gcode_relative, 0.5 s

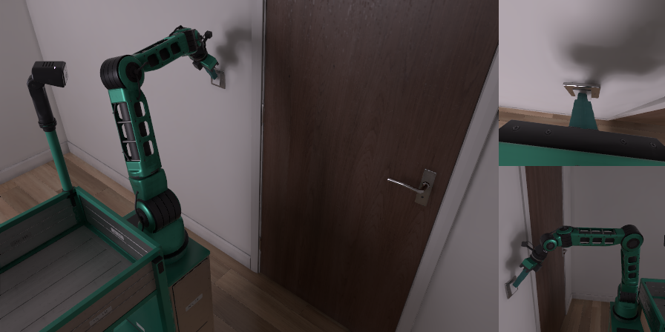R 867 249 1162, 60 17 -78, 0 -98 -21, 0. Camera -363 -978 1913, 62 52 -58, 64 -77 0

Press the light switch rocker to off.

G91 G1 X-45.0 Y-5.2 Z5.0 A-0.1 B-0.1 C-0.2 S40.0
